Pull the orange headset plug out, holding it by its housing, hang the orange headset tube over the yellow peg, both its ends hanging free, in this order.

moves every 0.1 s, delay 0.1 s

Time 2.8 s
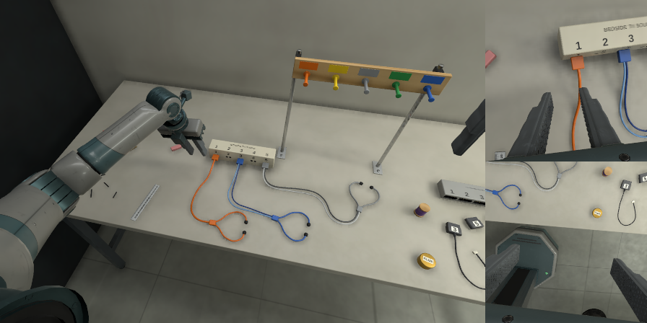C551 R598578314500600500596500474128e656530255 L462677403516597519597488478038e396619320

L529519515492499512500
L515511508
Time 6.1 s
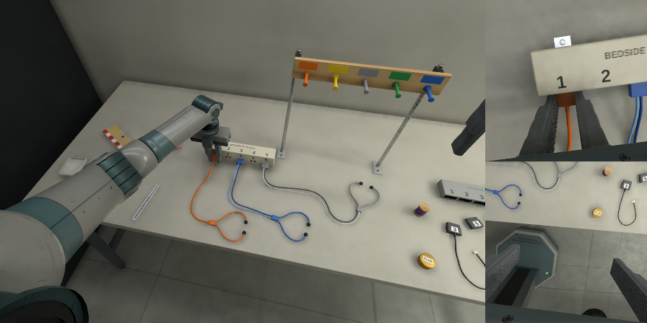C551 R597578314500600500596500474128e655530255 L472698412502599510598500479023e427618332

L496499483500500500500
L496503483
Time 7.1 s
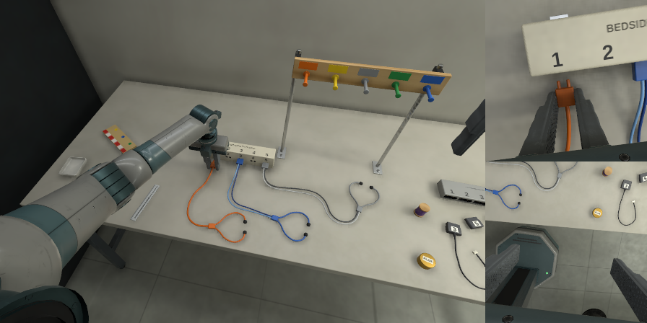C551 R597578314500600500596500474128e655530255 L470702406502599510598500479023e423622329

hold
L499499499
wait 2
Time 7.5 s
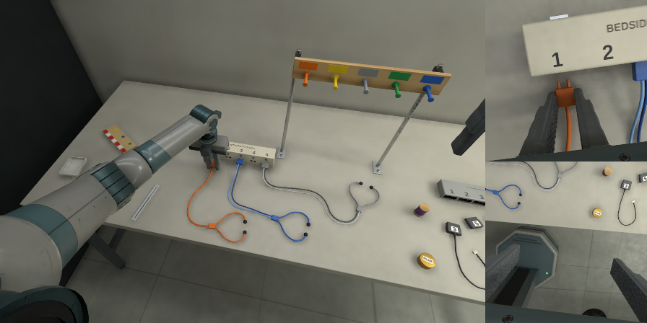C551 R598578314500600500596500474128e655530255 L470702406502599510598500479023e423622329

hold
L499499500500500500515
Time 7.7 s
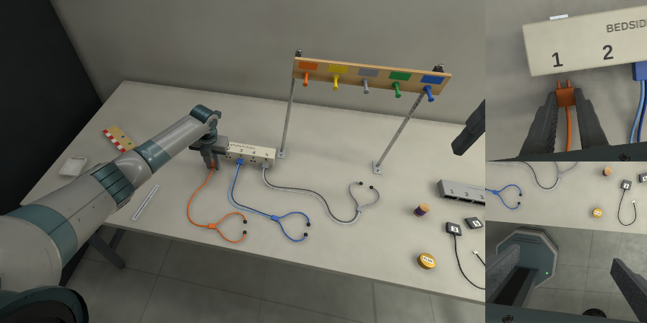C551 R598578314500600500596500474128e655530255 L470702406502599510598500479023e423622328

hold
hold
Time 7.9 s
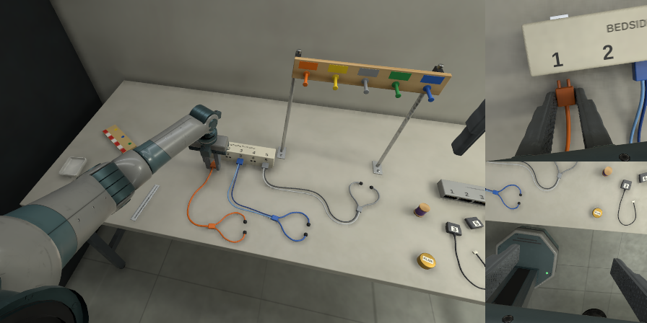C551 R598578314500600500596500474128e655530255 L470702406502599510598500479038e423622328

L500499499
L499493497
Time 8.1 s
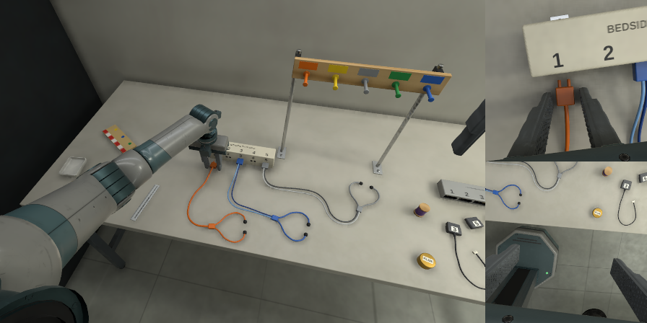C551 R598578314500600500596500474128e655530255 L470702406502599510598500479038e423622328

L496476491
L491465480499498500500
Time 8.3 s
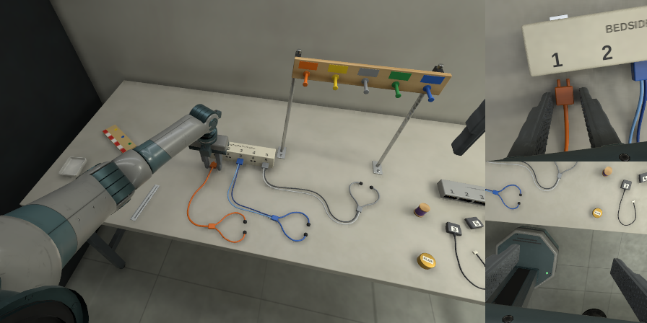C551 R597578314500600500596500474128e655530255 L470701406502599510598500479038e422622328

L484468464498496500500
L478480450496494500500
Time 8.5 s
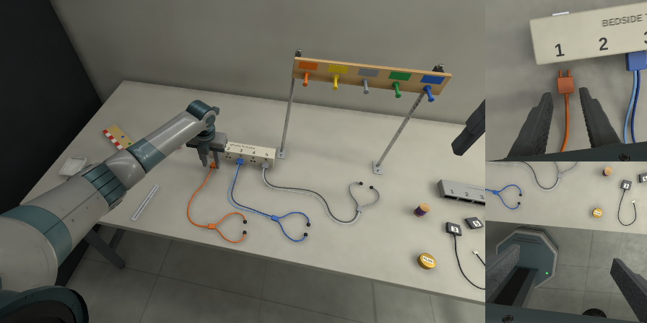C551 R597578314500600500596500474128e655530255 L469694402502599510598500480038e418622327

L474491441496494500500
L473497438495494500500
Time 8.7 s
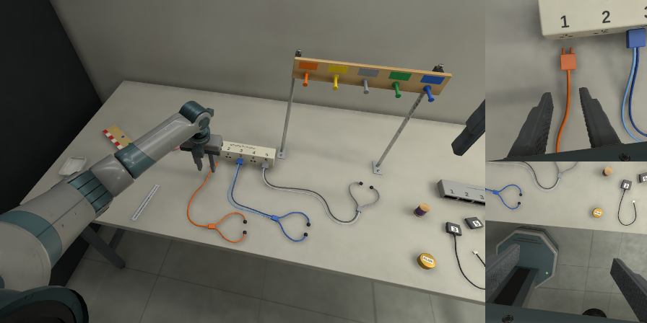C551 R597578314500600500596500474128e655530255 L465691394501600508599500484038e411623324

L473499437495494500500
L474502439495494501500
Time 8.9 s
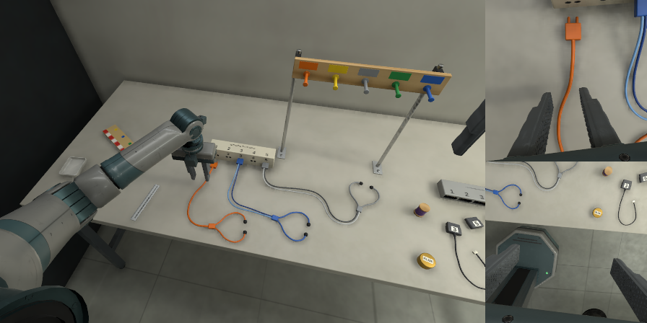C551 R598578314500600500596500474128e656530255 L461691383501600506599500488038e404625318

L475506444496494501500
L479513452496495501500e474504474
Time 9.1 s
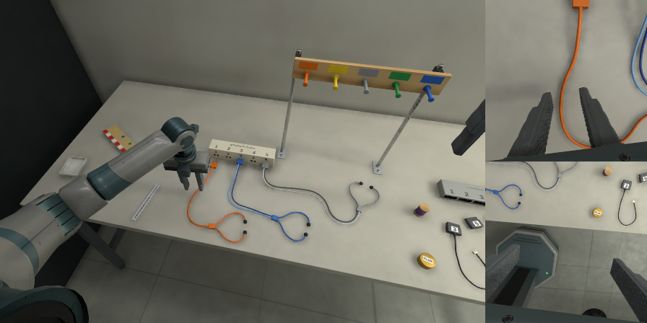C551 R598578314500600500596500474128e656530255 L456691373500600504600500491038e397627312

L485521468497496500500
L493525482
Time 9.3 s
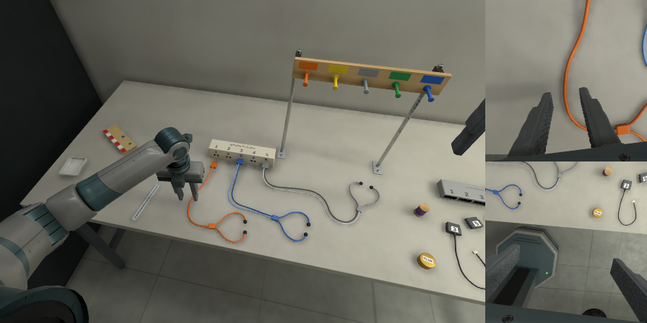C551 R598578314500600500596500474128e656530256 L453693366500600502600500494038e392628306

L497524492498499500500
L499519496
